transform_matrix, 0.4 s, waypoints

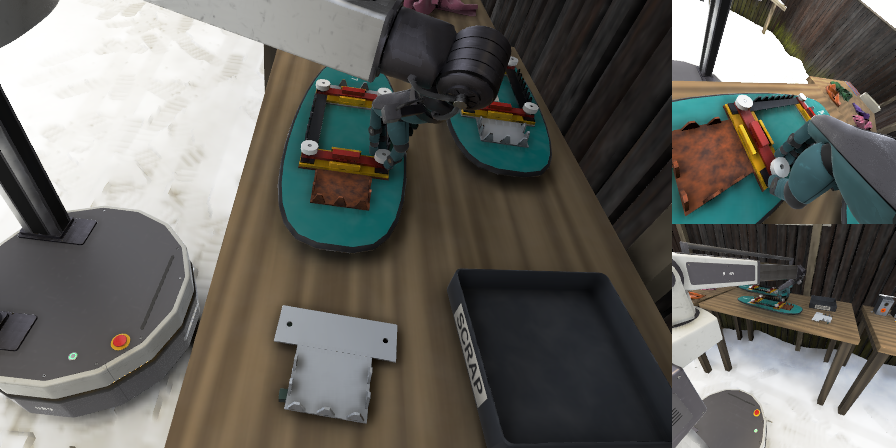R 763 -109 920, 1 0 -100, -46 89 0, 22, tips 15 28 122, 24 65 123, 6 66 122, -8 28 65, -17 31 56. Base. Camera 684 -661 1338, 3 68 -73, 99 7 10
matrix: -0.886 -0.463 0.008 0.763 -0.463 0.886 0.004 -0.109 -0.008 0.000 -1.000 0.920; gripper: 0.022; thumb: 0.015 0.028 0.122; index: 0.024 0.065 0.123; middle: 0.006 0.066 0.122; ring: -0.008 0.028 0.065; little: -0.017 0.031 0.056
base: 0.000 0.000 0.000

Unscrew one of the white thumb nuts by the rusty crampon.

matrix: -0.971 -0.239 0.009 0.763 -0.239 0.971 0.001 -0.108 -0.009 -0.001 -1.000 0.925; gripper: 0.028; thumb: 0.016 0.024 0.121; index: 0.023 0.068 0.122; middle: 0.006 0.069 0.122; ring: -0.008 0.028 0.064; little: -0.016 0.031 0.057
